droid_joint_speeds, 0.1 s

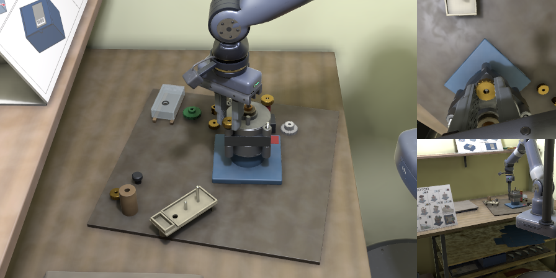R joints 22 35 84 0 60 121, 491 -172 148, 0 0 -100, 61 -79 0, 22. Torso joints 476. Camera 823 742 942, -23 -72 -65, -95 32 -2

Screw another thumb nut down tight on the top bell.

[0.01, 0.00, 0.00, 0.00, 0.01, 1.96, 1.00, 0.000]
